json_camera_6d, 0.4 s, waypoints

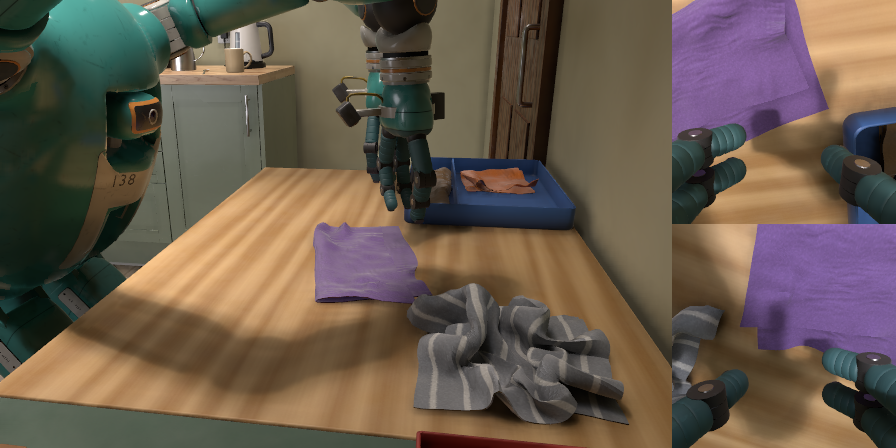R 90 -25 705, 6 95 31, -24 -28 93, 44, tips 0 -30 145, 12 31 146, -12 31 146. L 83 -88 884, 6 94 33, 36 -33 87, 45, tips 0 31 146, 12 -31 146, -12 -31 147. Base. Camera 318, -1 -95 -32
{"right": {"position": [0.090, -0.025, 0.705], "rotation": [-0.969, 0.127, -0.211, -0.239, -0.283, 0.929], "gripper": 0.044, "thumb": [0.000, -0.030, 0.145], "index": [0.012, 0.031, 0.146], "middle": [-0.012, 0.031, 0.146]}, "left": {"position": [0.083, -0.088, 0.884], "rotation": [-0.931, -0.068, 0.358, 0.360, -0.333, 0.872], "gripper": 0.045, "thumb": [0.000, 0.031, 0.146], "index": [0.012, -0.031, 0.146], "middle": [-0.012, -0.031, 0.147]}, "base": [0.000, 0.000, 0.000]}

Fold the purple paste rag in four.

{"right": {"position": [0.088, -0.027, 0.711], "rotation": [-0.999, 0.027, -0.035, -0.042, -0.319, 0.947], "gripper": 0.044, "thumb": [0.000, -0.031, 0.145], "index": [0.012, 0.029, 0.147], "middle": [-0.012, 0.029, 0.147]}, "left": {"position": [0.081, -0.092, 0.895], "rotation": [-0.999, 0.002, 0.039, 0.036, -0.325, 0.945], "gripper": 0.043, "thumb": [0.000, 0.031, 0.146], "index": [0.012, -0.030, 0.146], "middle": [-0.012, -0.030, 0.147]}, "base": [0.000, 0.000, 0.000]}
